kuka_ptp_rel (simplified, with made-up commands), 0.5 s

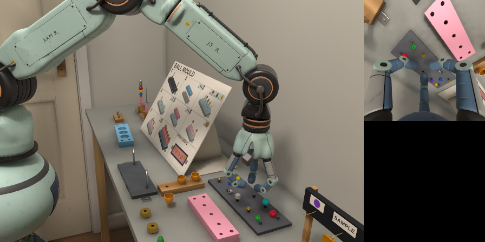R joints 31 42 79 6 53 -143, 490 -304 84, -1 1 -100, -32 95 1, 23, tips 0 -22 133, 16 9 133, -16 9 133. Torso joints 260. Base. Camera 82 -896 514, 34 87 -35, 93 -36 1

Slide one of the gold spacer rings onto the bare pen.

PTP_REL {A1 -0.44, A2 3.37, A3 -0.54, A4 -0.02, A5 -2.83, A6 -2.38}
GRIP(21.2)
SET_thumb({thumb_x 0.0, thumb_y 2.4, thumb_z 1.1})
SET_index({index_x 1.8, index_y 0.7, index_z 0.8})
SET_middle({middle_x -1.8, middle_y 0.7, middle_z 0.8})
